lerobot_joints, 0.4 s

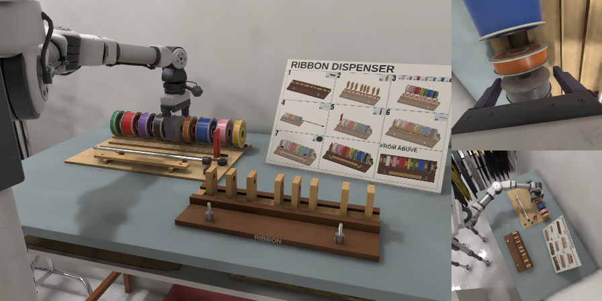R joints -44 93 103 59 80 80 68, 877 175 45, 1 0 -100, -99 -14 -1, 104. Torso joints 608. Base. Camera -62 -500 383, 83 45 -33, 47 -88 -2
{"j1.pos": -44.3, "j2.pos": 93.4, "j3.pos": 102.9, "j4.pos": 59.2, "j5.pos": 80.3, "j6.pos": 80.3, "j7.pos": 68.1, "grip.pos": 94, "t1.pos": 607.6, "forward.pos": 0.0, "left.pos": 0.0, "turn_left.pos": 0.0}

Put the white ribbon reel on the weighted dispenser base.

{"j1.pos": -44.3, "j2.pos": 93.4, "j3.pos": 102.9, "j4.pos": 59.2, "j5.pos": 80.3, "j6.pos": 80.4, "j7.pos": 68.1, "grip.pos": 71, "t1.pos": 607.6, "forward.pos": -0.1, "left.pos": 0.0, "turn_left.pos": 0.0}
